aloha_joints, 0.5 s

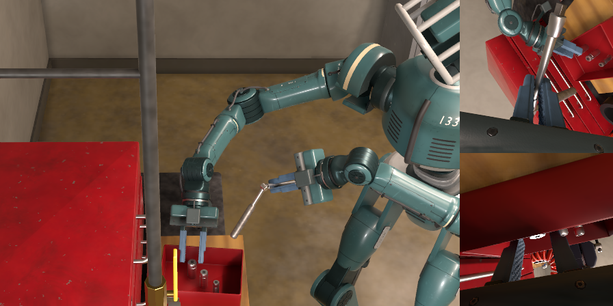R joints 58 47 -56 76 85 -48 -22, 653 -251 73, 58 48 -66, -62 79 2, 32. L joints 95 17 -75 85 -84 51 -127, 529 -119 307, 27 -78 -57, 38 63 -68, 7. Torso joints 393. Camera 1530 587 1426, -58 -49 -65, -67 74 4
[1.658, 0.302, -1.314, 1.481, -1.471, 0.897, -2.213, 0.07, 1.017, 0.817, -0.981, 1.321, 1.484, -0.831, -0.391, 0.29, 0.393]

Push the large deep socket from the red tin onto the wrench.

[1.658, 0.303, -1.313, 1.484, -1.473, 0.895, -2.212, 0.00, 1.007, 0.790, -0.984, 1.287, 1.477, -0.814, -0.407, 0.29, 0.394]
